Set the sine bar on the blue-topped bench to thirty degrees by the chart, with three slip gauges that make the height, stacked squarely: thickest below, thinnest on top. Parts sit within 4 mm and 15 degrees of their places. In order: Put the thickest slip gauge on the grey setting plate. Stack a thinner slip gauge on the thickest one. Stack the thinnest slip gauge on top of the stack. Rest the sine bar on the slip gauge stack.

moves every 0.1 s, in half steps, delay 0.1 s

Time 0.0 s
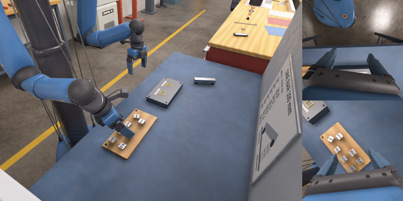C541 R480631362546586521549495413094e387599391 L486632466500600500567500575094e415598493

hold
R500494500 L500494500
R500480500e500482500 L500480500e500482500
R500464500e500464500 L500464500e500464500
R500456500e500456500 L500456500e500458500
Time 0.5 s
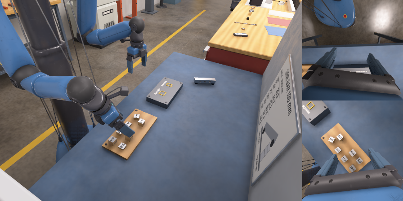C541 R480627362546586521549495413094e388595391 L486628466500600500567500575094e415595493

R498458500e500460500 L500458500e500460500
R498464500e498460500 L500466500e498460500
R500482500e498474502 L500482500e496472502
hold
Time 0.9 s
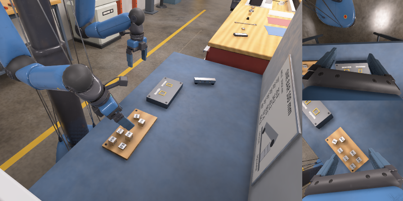C541 R480620362546586521549495413094e387587391 L486621466500600500567500575094e415586493

hold
hold
hold
B499501500
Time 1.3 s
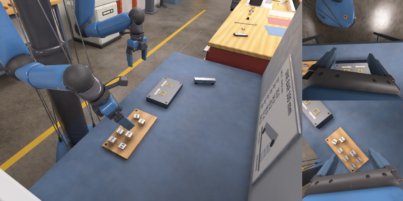C541 R480620362546586521549495413094e387588391 L486621466500600500567500575094e415587493

B493506500
B484513500
B476520500
B472523501
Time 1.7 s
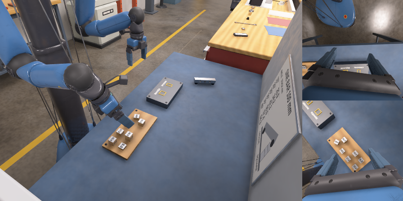C541 R479620368546586522549496413094e386588399 L485621473500600501567499575094e414587501

B474521501
B480516500
B490508500
hold
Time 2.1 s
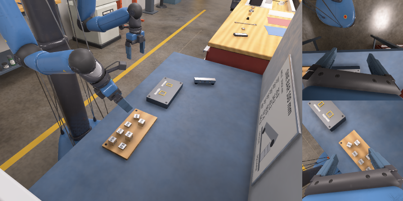C541 R477619384546586520549494413094e384588410 L483621488500600499566501575094e412586513

hold
R502504490
hold
hold
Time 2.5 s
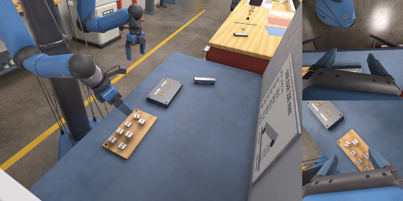C541 R478620379546586522549496413094e385588409 L483621484500600501566500575094e412587512

hold
hold
hold
hold
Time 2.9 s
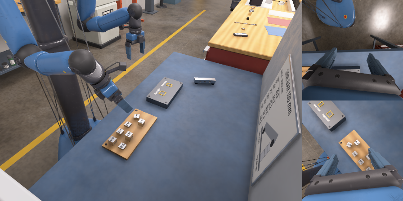C541 R477619382546586521549495413094e385588410 L483621486500600500566500575094e412587512

R492502482500502500500 L500500478500506498460
R480500472500506500500 L498500462498512494460
R460498460500510502500 L491500442498524494460
R443498445500516502500 L487502420498538496460
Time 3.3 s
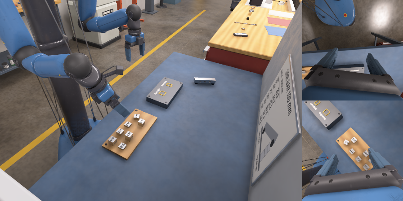C541 R473620375547586519546495411094e382588409 L482621477503600499574498567074e414587515

R431496431500524502500 L485502402498552492462
R427496425498528504500 L485504392498562488500
R429494425498532502500 L485504388498572486500
R431494427500532502500 L485506392500576484500
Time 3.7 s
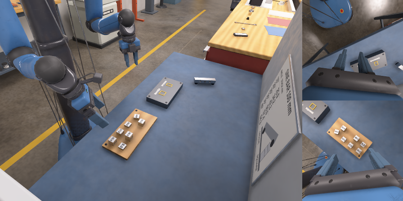C541 R457619359549587509526495404094e376589411 L478622454510599496596491527036e426589517

R431490429500532502500 L487506398502576482500
R429490429500532500500 L487504400504578482500
R427494427498530498500 L487504404506578482500
R427498427498526498500 L487506404508578480500
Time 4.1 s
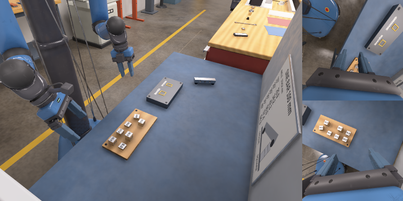C541 R441617344550587497502496400094e372589411 L475623432520597490592478469036e434590508

R437508437500520498500 L487508404510576478500
R452514448500514500500 L487506406512574476500
R468514466498508500500 L489506408514574476500
R482510482 L489506406516574476500
